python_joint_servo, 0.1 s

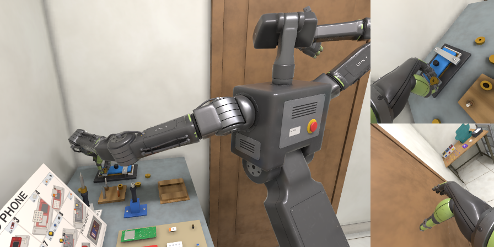R joints 34 144 30 141 -81 115 15, 216 -382 586, 82 -55 -14, -57 -80 -20, 96, tips 15 -12 123, 21 106 124, 4 106 125, -13 107 122, -28 104 102. L joints 53 58 -47 45 104 -67 -69, 530 519 62, 0 1 -100, -76 65 0, 18, tips 15 -30 124, 23 -64 125, 6 -63 125, -10 -43 56, -22 -42 50. Torso joints 432. Base. Camera -446 625 578, 83 -46 -32, -49 -87 -2
right.servo_j([0.593, 2.514, 0.526, 2.455, -1.417, 2.007, 0.259])
right.gripper.move(0.096)
right.move_thumb(0.015, -0.012, 0.123)
right.move_index(0.021, 0.106, 0.124)
right.move_middle(0.004, 0.106, 0.125)
right.move_ring(-0.013, 0.107, 0.122)
right.move_little(-0.028, 0.104, 0.102)
left.servo_j([0.930, 1.017, -0.821, 0.784, 1.810, -1.176, -1.199])
left.gripper.move(0.018)
left.move_thumb(0.015, -0.030, 0.124)
left.move_index(0.023, -0.064, 0.125)
left.move_middle(0.006, -0.063, 0.125)
left.move_ring(-0.010, -0.043, 0.056)
left.move_little(-0.022, -0.042, 0.050)
torso.move(0.432)
base.move(0.000, 0.000, 0.000)

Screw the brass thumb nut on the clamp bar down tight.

left.servo_j([0.850, 1.095, -0.826, 0.962, 1.766, -1.017, -0.931])
left.gripper.move(0.004)
left.move_thumb(0.015, -0.033, 0.124)
left.move_index(0.023, -0.063, 0.125)
left.move_middle(0.006, -0.062, 0.125)
left.move_ring(-0.010, -0.044, 0.055)
left.move_little(-0.021, -0.042, 0.050)
